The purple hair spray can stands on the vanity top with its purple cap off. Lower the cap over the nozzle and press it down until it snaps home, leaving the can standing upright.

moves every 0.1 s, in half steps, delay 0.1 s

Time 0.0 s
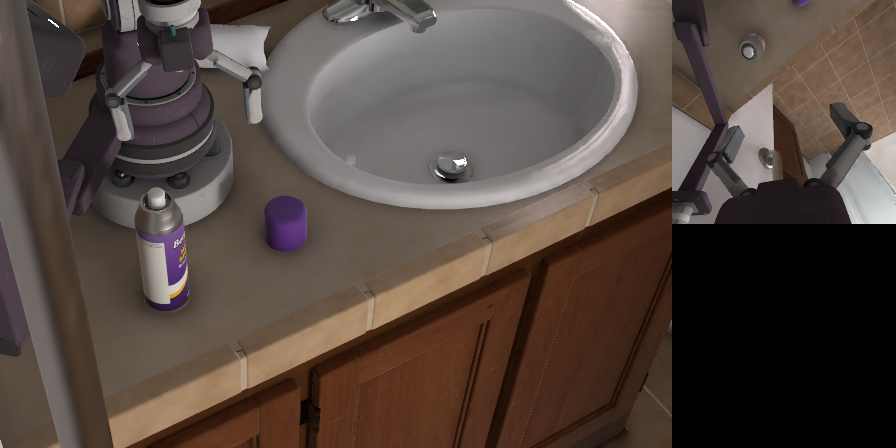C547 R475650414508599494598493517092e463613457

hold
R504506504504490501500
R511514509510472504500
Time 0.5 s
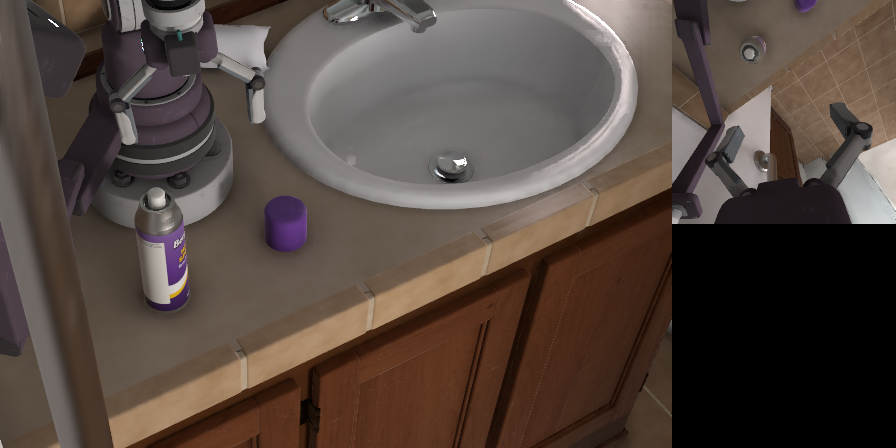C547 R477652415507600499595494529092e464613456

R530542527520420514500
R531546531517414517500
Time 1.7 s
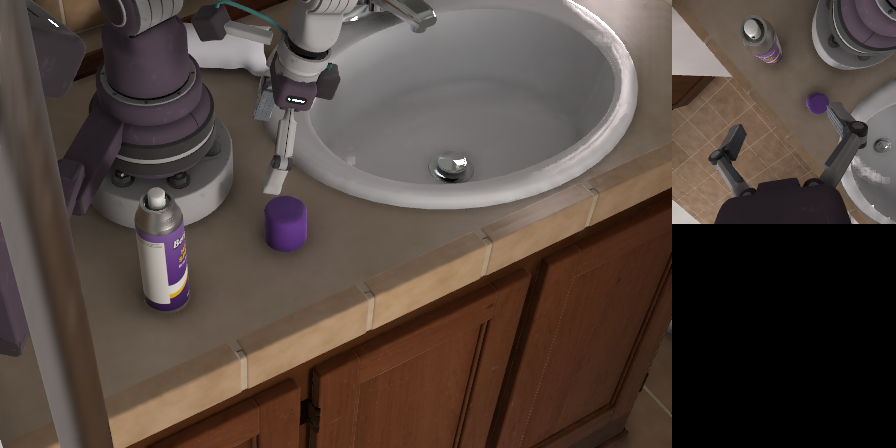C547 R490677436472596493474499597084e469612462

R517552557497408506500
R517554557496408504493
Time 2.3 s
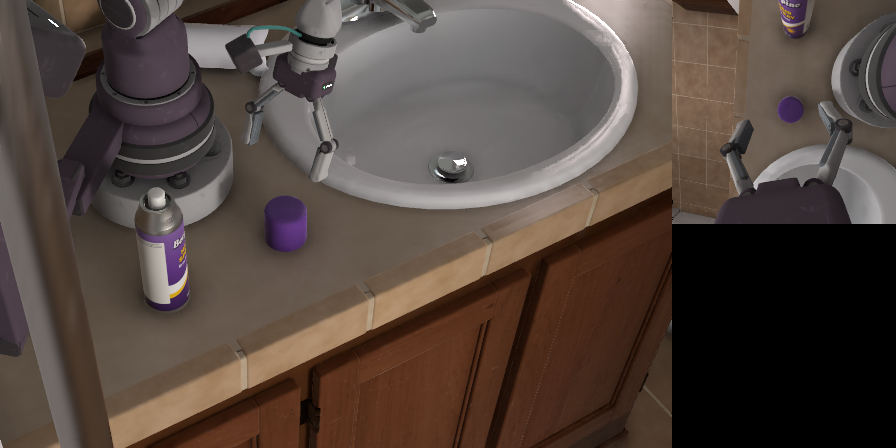C547 R494691450483594469412500548074e471612466

R506554531500432500500
R504548518499444499500
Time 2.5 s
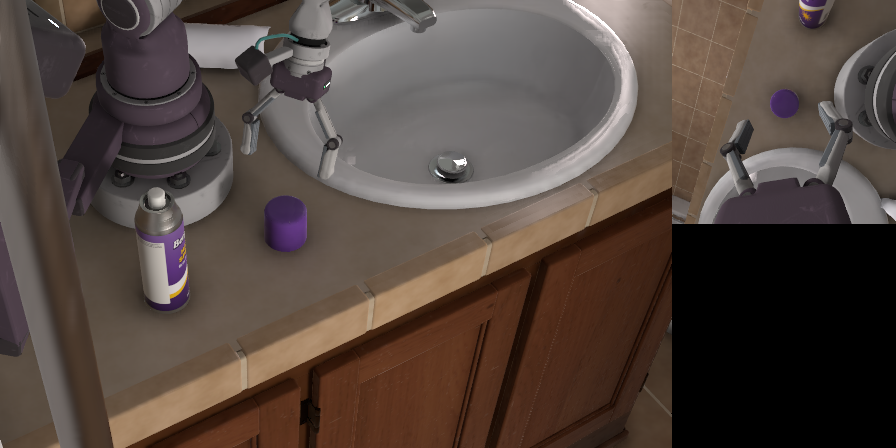C547 R495696453490593466404500528074e474613467

R501534507499462499500
R500518503
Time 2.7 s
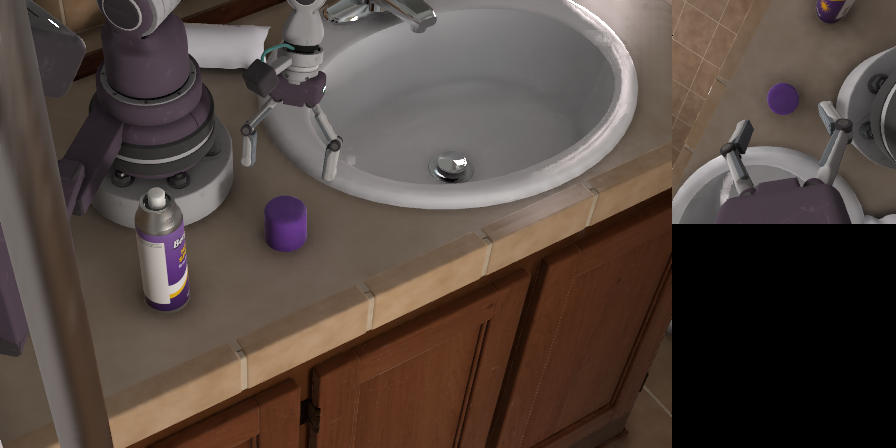C547 R495700454495593464401500514074e477614466

hold
hold
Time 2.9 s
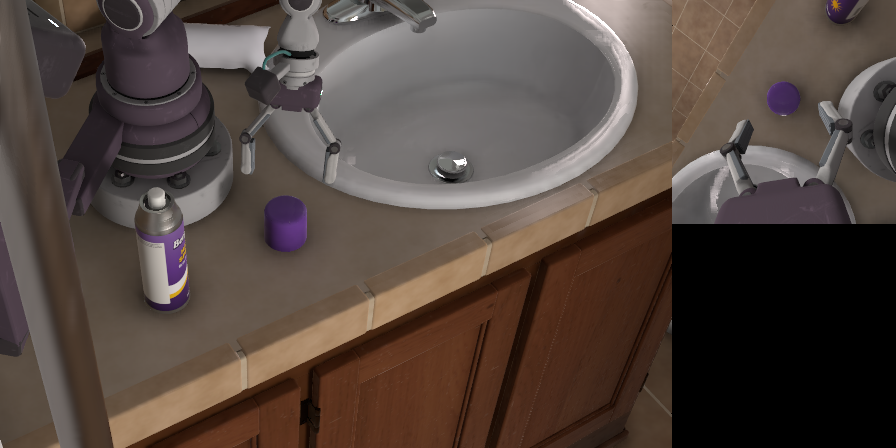C547 R495701454496593464401500511074e477615466

R500504497500500500491
R500520492
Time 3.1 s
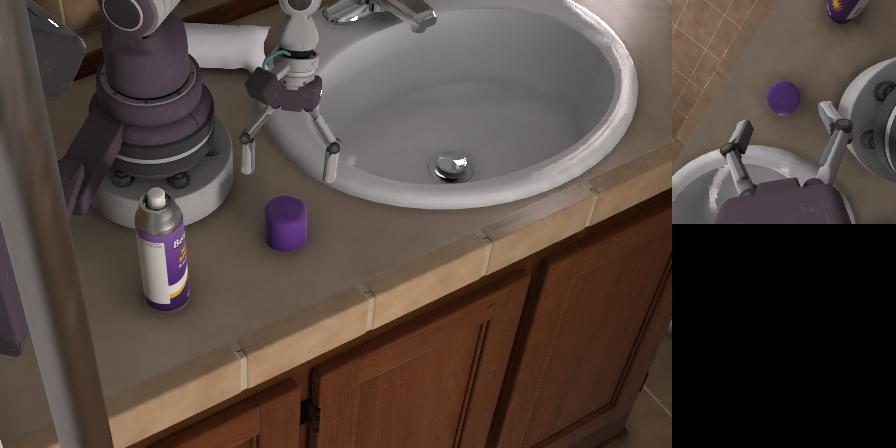C547 R495701454496593464401500511074e477615466

R499540484
R497552480
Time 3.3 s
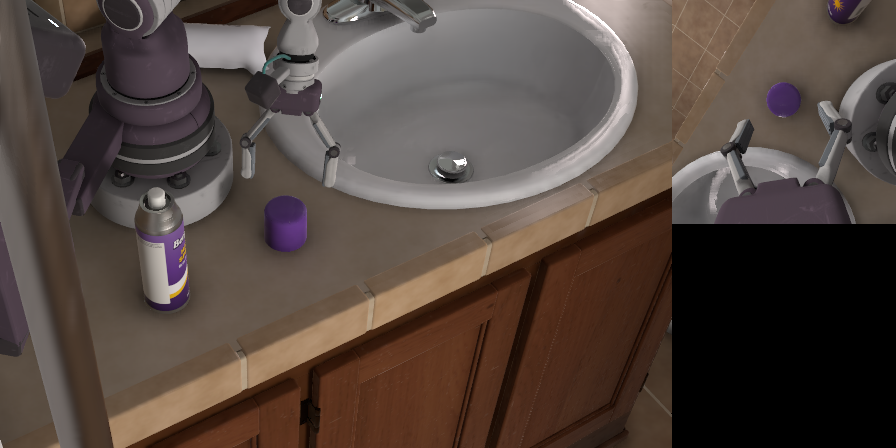C547 R495703453496593464401500511068e480616465

R497554477
R499546482
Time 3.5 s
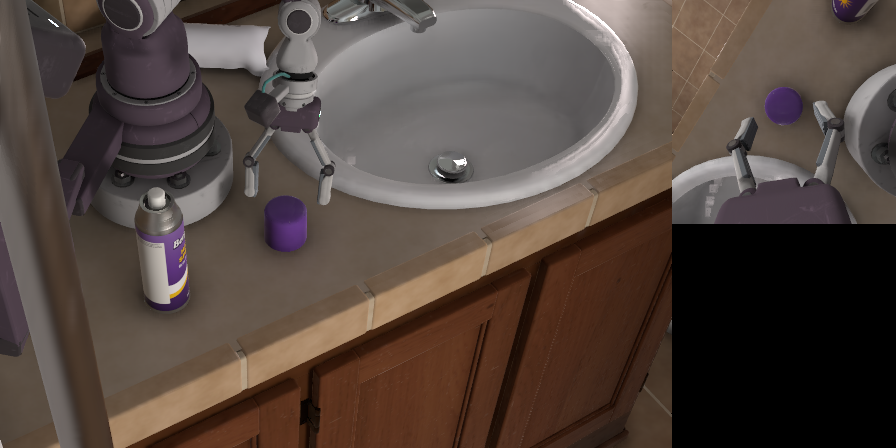C547 R494708451496593464401500511065e485620463

R499538484
R499528490
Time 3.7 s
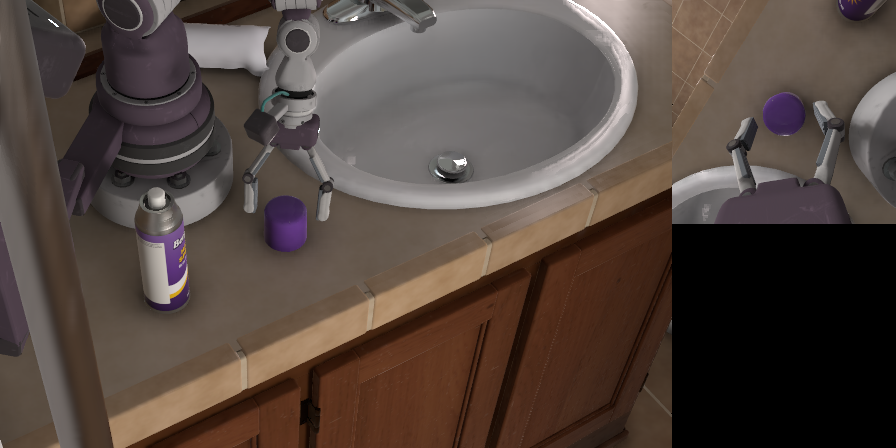C547 R494712450496593464401500511065e488623461

R499522493500500500460
R499512496500500500460
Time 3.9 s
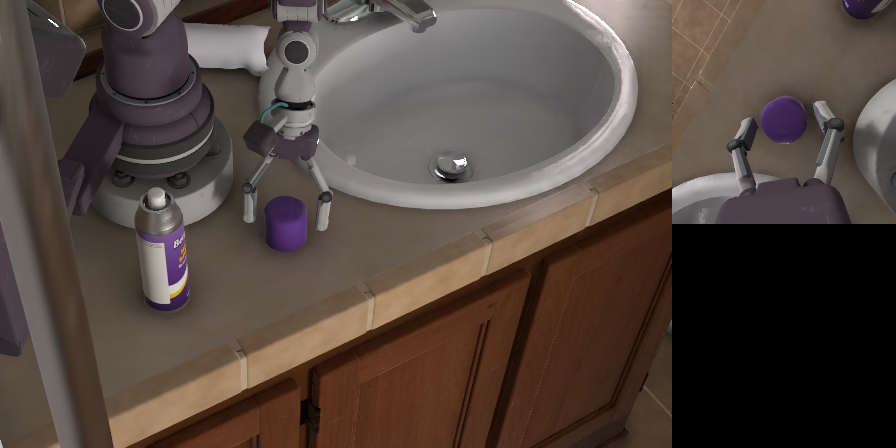C547 R494714449496593464401500511065e490624460

R500506497500500500460
R499502499500500500460
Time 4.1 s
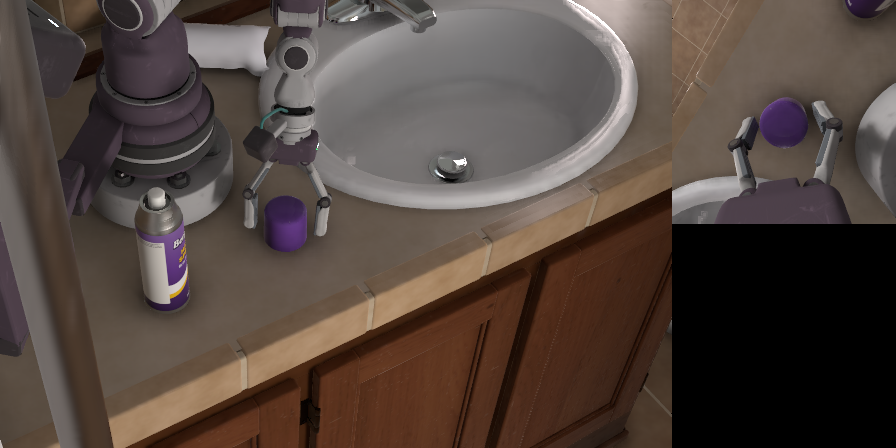C547 R494715449496593464401500511057e491625460

R500500500500500500460
R500500500500500500460
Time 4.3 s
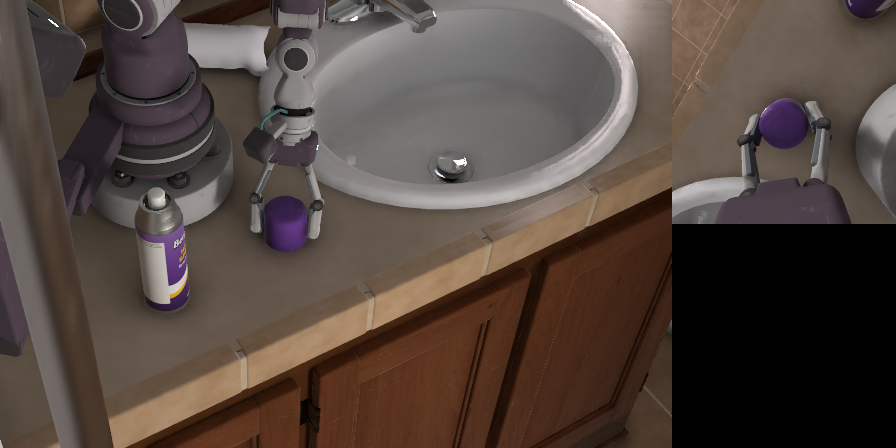C547 R494715449496593464401500511047e491625460

R500500500500500500490
R500500500500500500490
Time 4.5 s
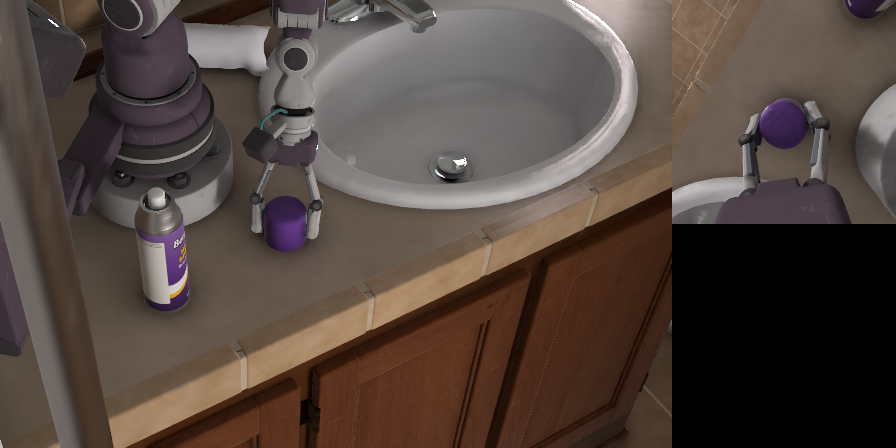C547 R494715449496593464401500511046e491625460

R500496500500502500490
R499474499500508500500
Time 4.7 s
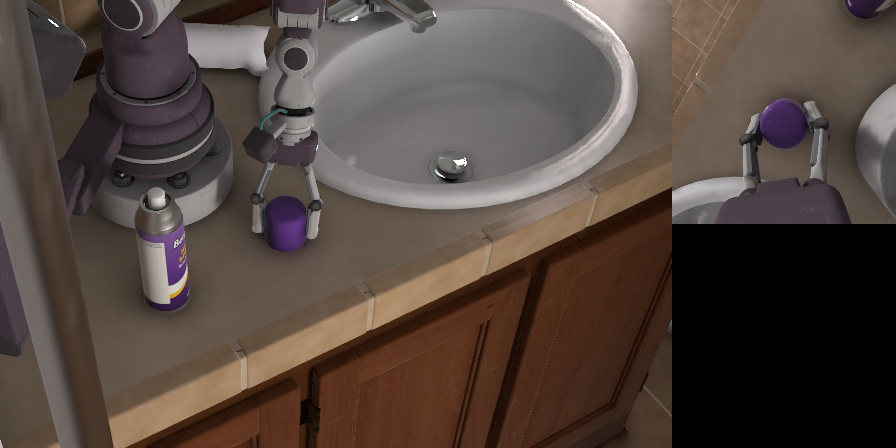C547 R494714449496593464401500511045e490625460

R496446496500516500500
R487412490500530500500
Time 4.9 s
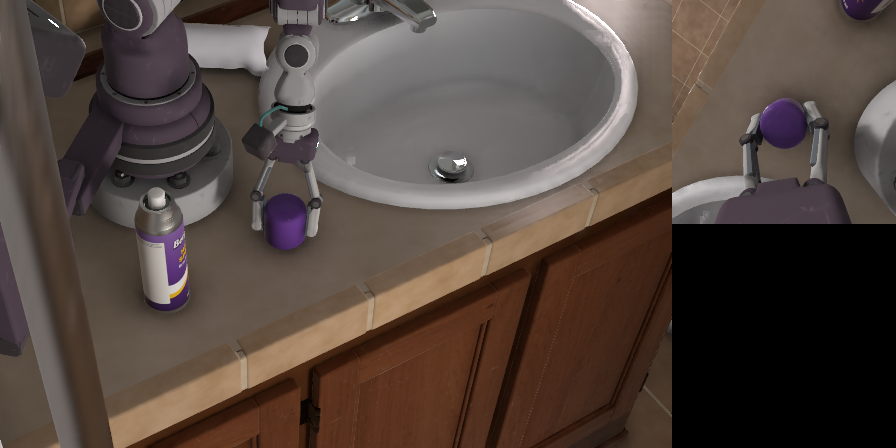C547 R494711448495593464401500515045e487622461

R477390480500544500500
R465376470500552500500
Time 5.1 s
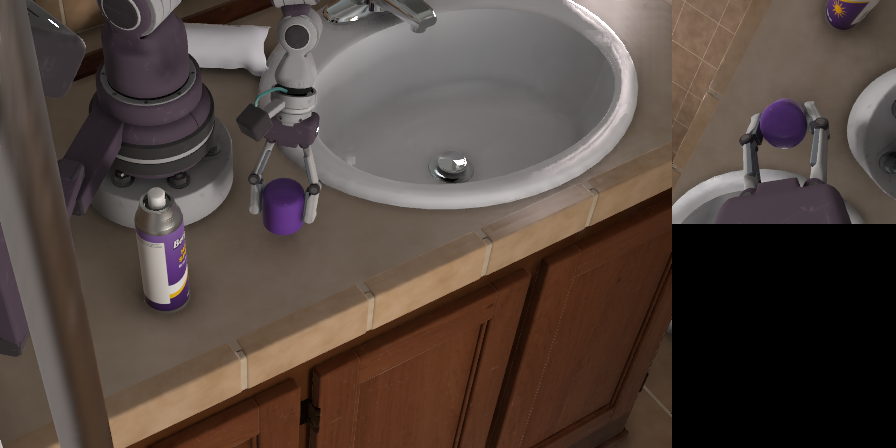C547 R492702447491593465403500526045e478615463

R455372460500554500500
R444374455500552503500
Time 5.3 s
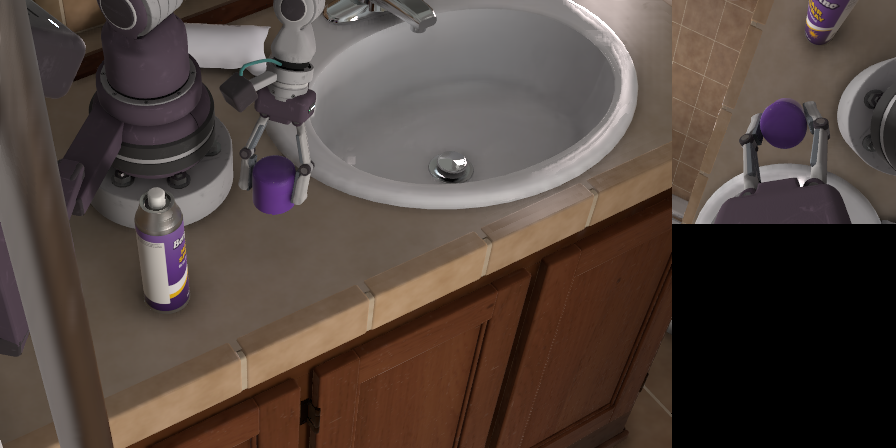C547 R489692444486593467409501541045e467611467

R434382447500550503500
R422396442500546503500
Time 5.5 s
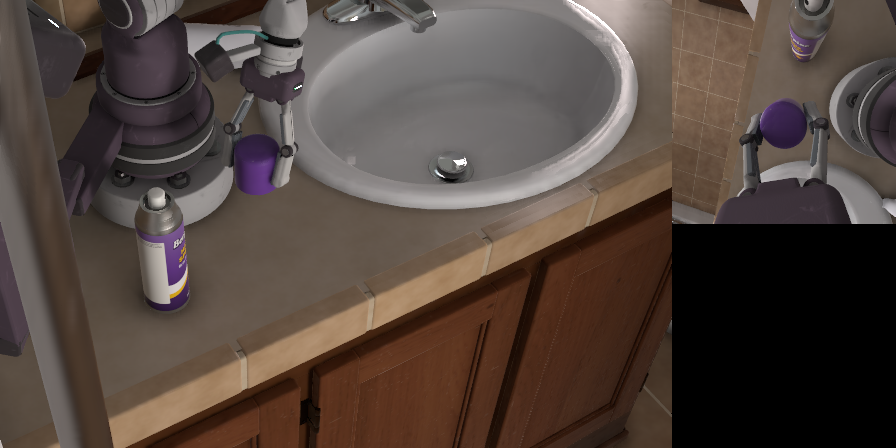C547 R484681440481593470415500553045e459610472

R415414437500544500500
R414446442500538500500
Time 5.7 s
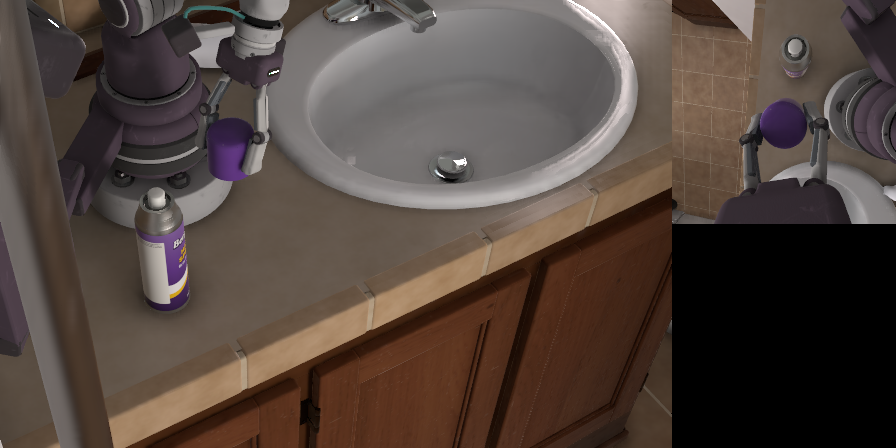C547 R477673435478594473423500564045e455610475

R418476449499530501500
R434504462499522501500
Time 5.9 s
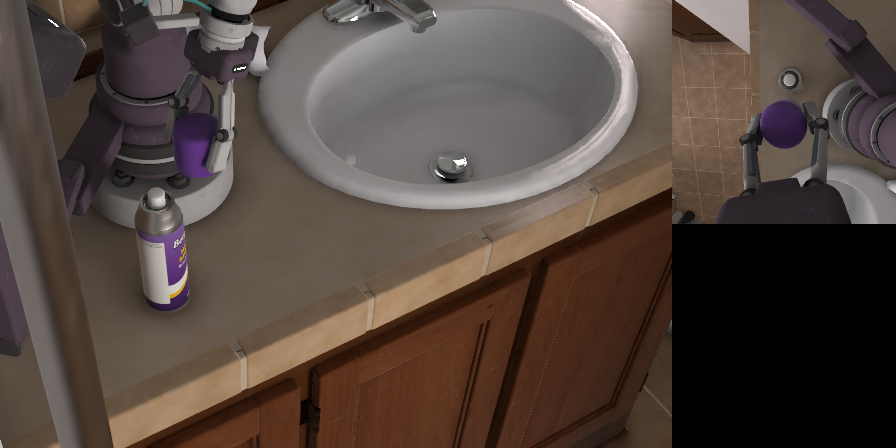C547 R470670430475594475430500571045e455610475

R452520472499516501500
R473520484
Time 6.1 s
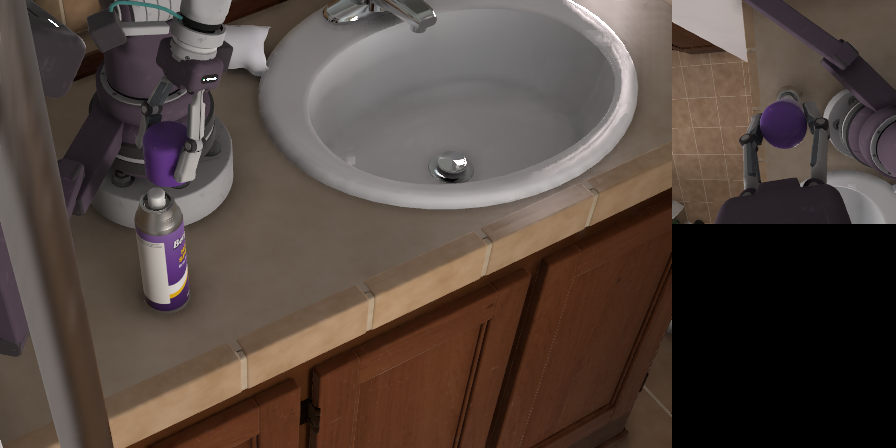C547 R466672427474594476433500575045e455610475

R487512493
R496504499500502500500
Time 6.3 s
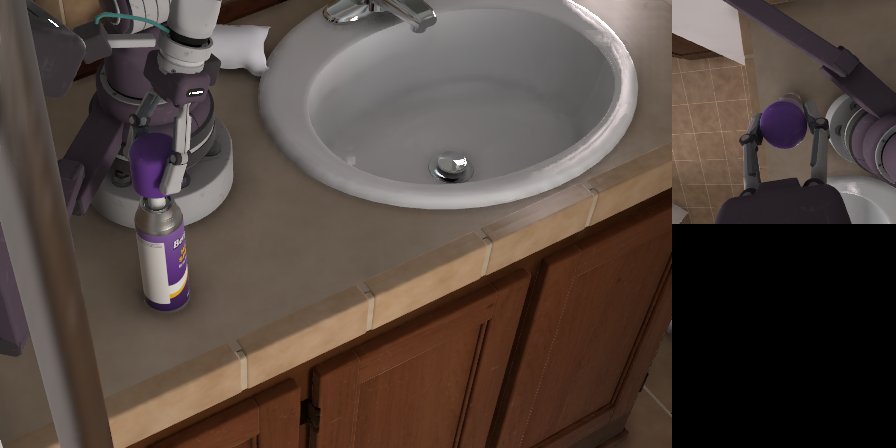C547 R464673427473593477435500576045e455610474

hold
hold
R500514500
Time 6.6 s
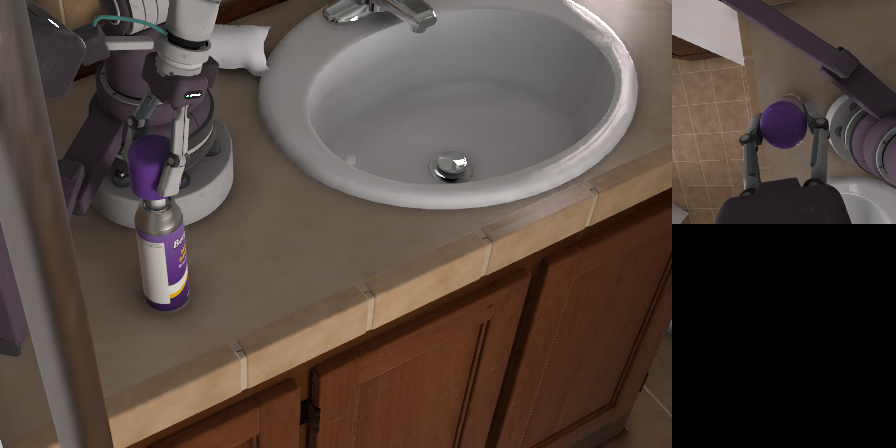C547 R464673427473593477435500576045e455610474

R499530501
R499542501
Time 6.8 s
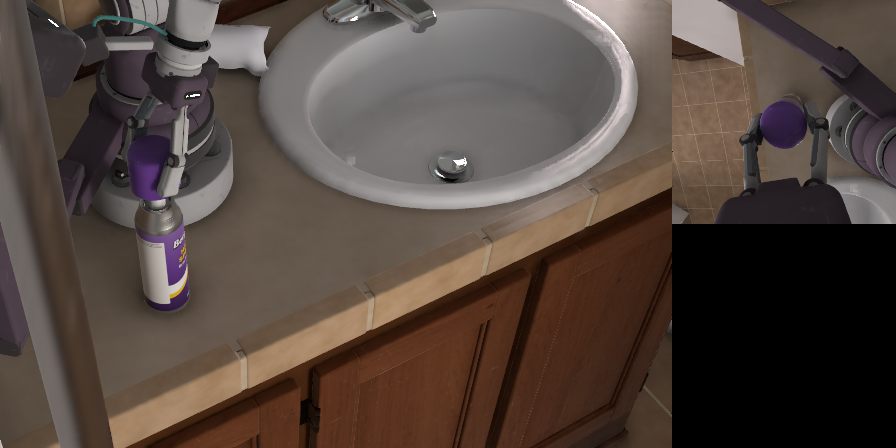C547 R464674427473593477435500576045e456610473

R499544501
R500538500
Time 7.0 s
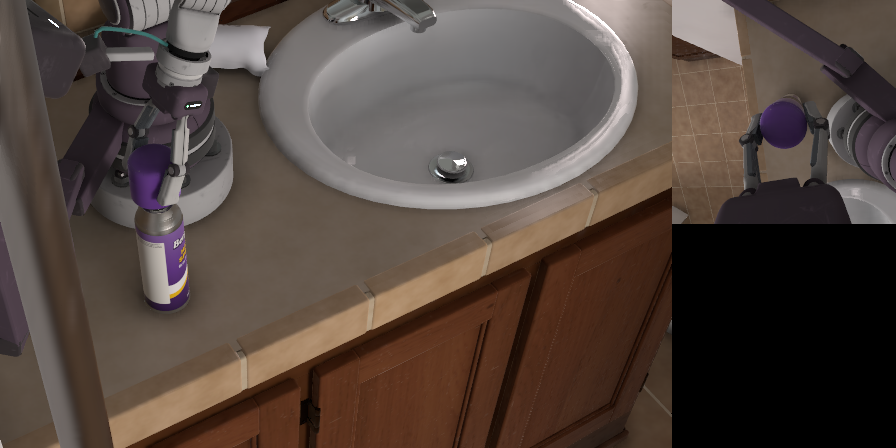C547 R464678427473593477435500576045e457610472

R500530500
R500522500
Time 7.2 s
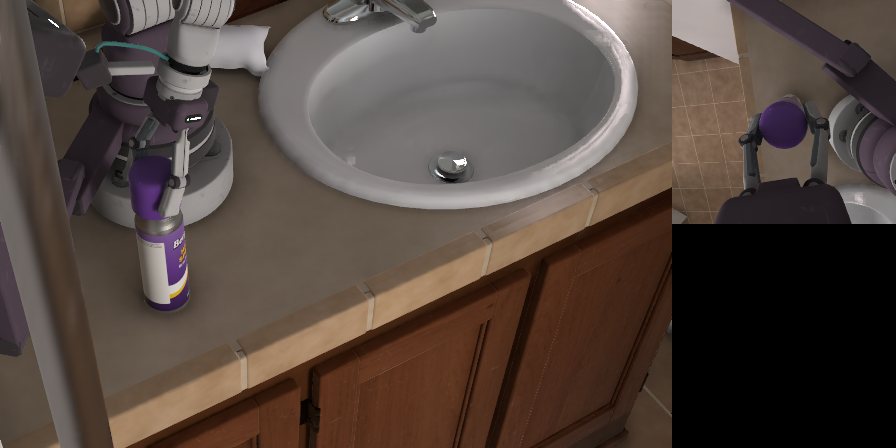C547 R464681427473593477435500576046e458610470

R500514500500500500510
R500508500500500500508
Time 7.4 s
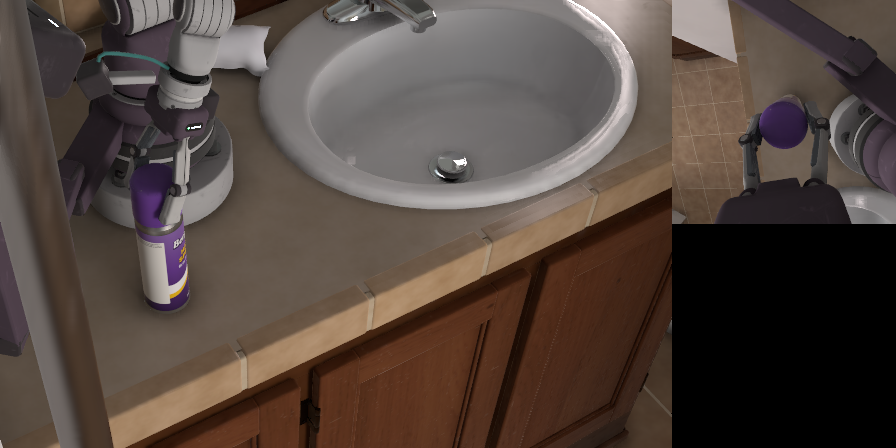C547 R464683427473593477435500576046e458610470

hold
hold
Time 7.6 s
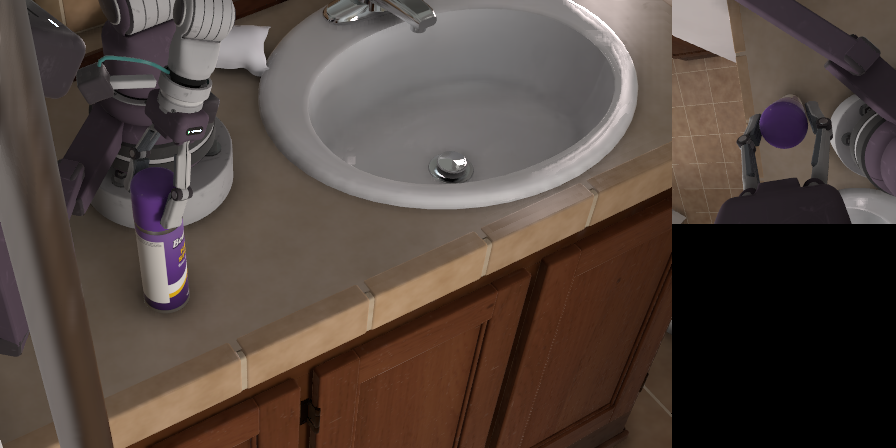C547 R464684427473593477435500576055e459610469

R500498500
R500482500
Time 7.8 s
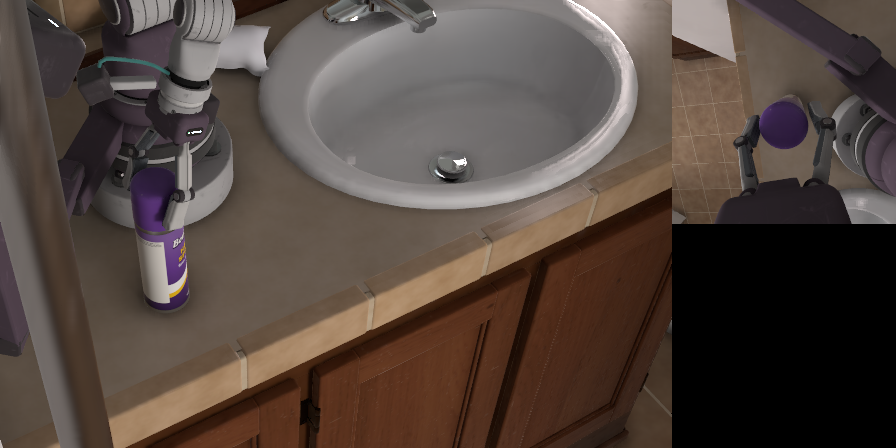C547 R464684427473593477435500576054e459610469

R501464501
R503450500
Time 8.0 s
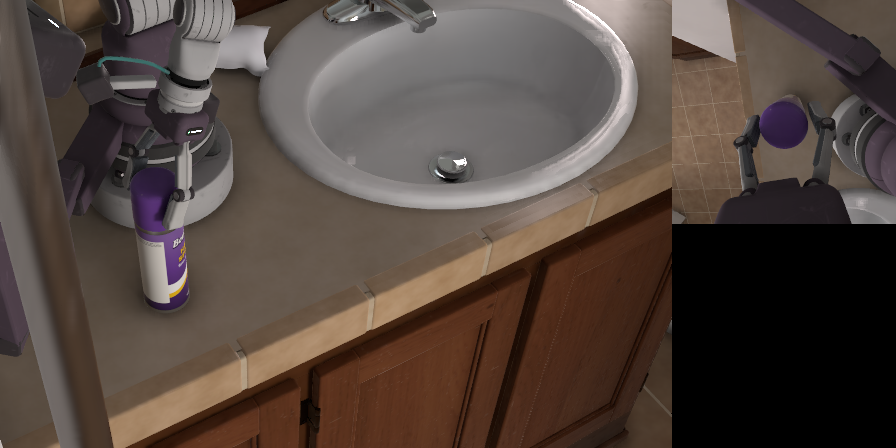C547 R464682427473593477435500576054e458610471

R503446500500500500462
R501456499
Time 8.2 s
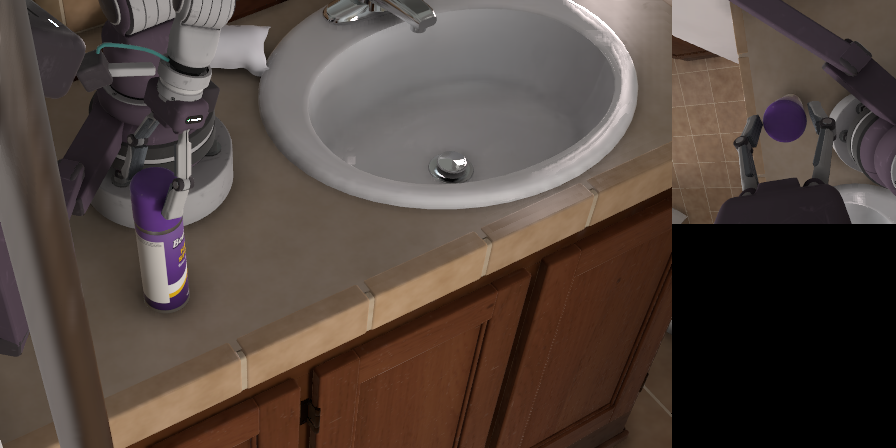C547 R464678427473593477435500576054e456610473

R500470500
R500488500
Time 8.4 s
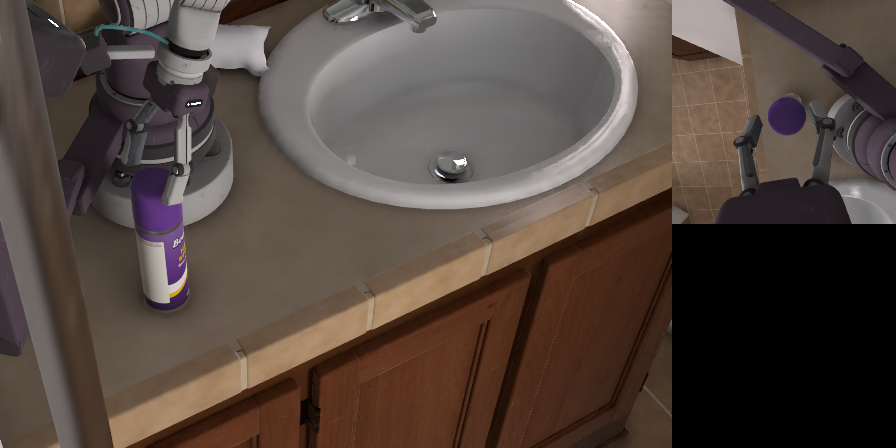C547 R464674427473593477435500576052e455610474

R500498500
R501506499
